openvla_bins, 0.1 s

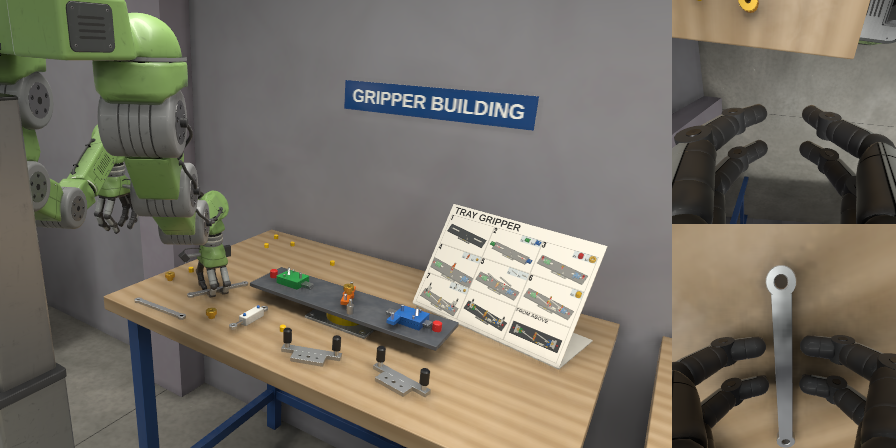R -347 194 1535, -4 95 32, -54 -29 79, 26, tips 19 -21 130, 18 21 130, -18 20 130, -18 -21 130. L -624 4 1557, -4 95 32, -47 26 -84, 30, tips 19 23 146, 18 -23 146, -18 -23 146, -18 23 147. Base. Camera 1534, 4 -95 -32

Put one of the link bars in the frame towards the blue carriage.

128 128 128 128 128 128 54 128 128 128 128 128 128 128 128 128 128 128 128 128 128 128 128 128 128 59 128 128 128 128 128 128 128 128 128 128 128 128 128 128 128
